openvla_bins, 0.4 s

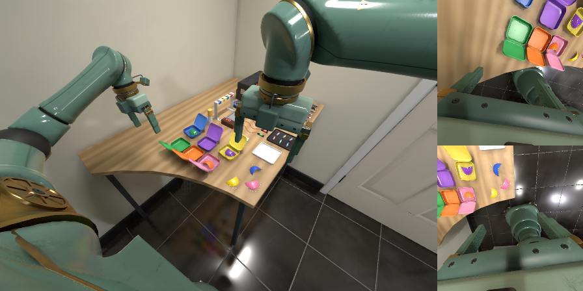R 100 1 345, 0 71 70, 86 36 -37, 110. L -265 -70 564, 16 76 63, 83 24 -50, 110. Camera 520, 0 -71 -70

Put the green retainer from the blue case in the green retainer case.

128 128 128 128 128 128 255 152 116 144 132 137 147 255
